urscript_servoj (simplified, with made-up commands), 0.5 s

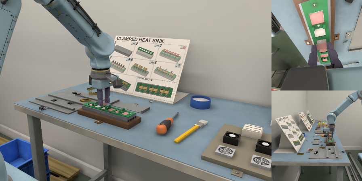R joints 36 15 24 119 -23 54 -111, 444 -109 58, 1 0 -100, 100 -1 1, 25. Torso joints 355. Base. Camera -156 -639 335, 81 52 -28, 54 -84 2
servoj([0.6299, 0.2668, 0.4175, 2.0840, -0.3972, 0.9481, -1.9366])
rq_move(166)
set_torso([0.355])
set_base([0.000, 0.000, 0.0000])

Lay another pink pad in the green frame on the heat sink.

servoj([0.6259, 0.2744, 0.4159, 2.0876, -0.3983, 0.9352, -1.9267])
rq_move(179)
